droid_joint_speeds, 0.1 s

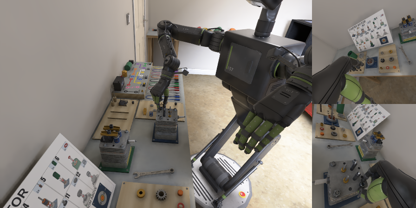R joints 100 53 -117 127 47 -47 78, 423 -124 131, -5 16 -99, 95 32 0, 6, tips 15 33 124, 16 63 125, 6 45 63, -10 42 56, -22 42 51. L joints 55 71 -16 123 76 -102 37, 405 343 339, 0 0 -100, -100 0 0, 96, tips 15 12 123, 21 -106 124, 4 -106 125, -13 -107 122, -28 -104 102. Torso joints 444. Base. Camera 780 530 652, -36 -74 -56, -90 43 2

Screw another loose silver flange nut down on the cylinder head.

[0.38, -0.08, -0.42, -0.32, 1.07, 0.73, -1.62, 0.94, 0.000, 0.000, 0.000, 0.000, 0.000, 0.000, 0.000, 0.000, 0.000, 0.000, 0.000, 0.000, 0.000, 0.000, 0.000, 0.02, 0.00, 0.00, 0.00, 0.00, -0.01, 0.00, 0.00, 0.000, 0.000, 0.000, 0.000, 0.000, 0.000, 0.000, 0.000, 0.000, 0.000, 0.000, 0.000, 0.000, 0.000, 0.000, -0.002, 0.000, 0.000, 0.00]
